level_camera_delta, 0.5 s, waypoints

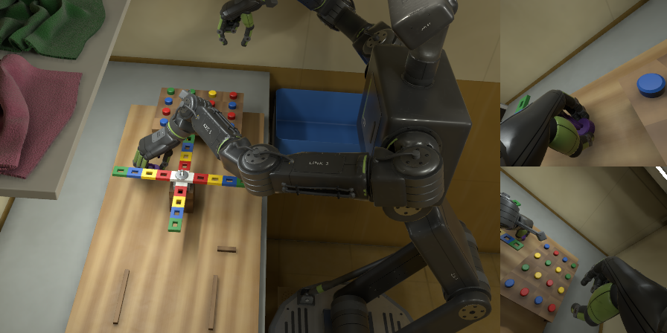R 10 883 1458, 0 100 0, -100 0 3, 21, tips 15 21 125, 15 72 125, 6 43 74, -10 40 66, -21 39 59. L -184 1127 1211, -1 100 -1, 99 1 15, 23, tips 15 -30 123, 21 -67 125, 4 -69 125, -12 -63 121, -28 -65 109. Base. Camera 1161, 4 67 74, 100 -6 0

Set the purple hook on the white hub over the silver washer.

R500500500t500500499i500500500m500500501r500500500l500500500 L499481502500500500485t501488497i500510498m500507498r500499500l500499500 B500500500
